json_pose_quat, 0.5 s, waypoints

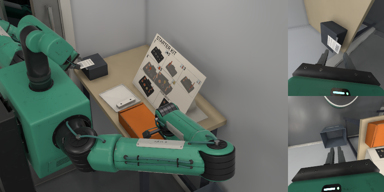R 452 -204 179, 15 0 -99, 6 100 0, 12. L 437 602 122, 61 38 -69, -76 4 -65, 50. Base. Camera -272 -1095 1436, 42 63 -65, 83 -56 0
{"right": {"position": [0.452, -0.204, 0.179], "rotation": [0.073, 0.029, 0.997, 0.000], "gripper": 0.012}, "left": {"position": [0.437, 0.602, 0.122], "rotation": [0.378, -0.686, 0.612, -0.110], "gripper": 0.050}, "base": [0.000, 0.000, 0.000]}

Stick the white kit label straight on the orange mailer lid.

{"left": {"position": [0.468, 0.623, 0.093], "rotation": [0.394, -0.684, 0.607, -0.093]}}
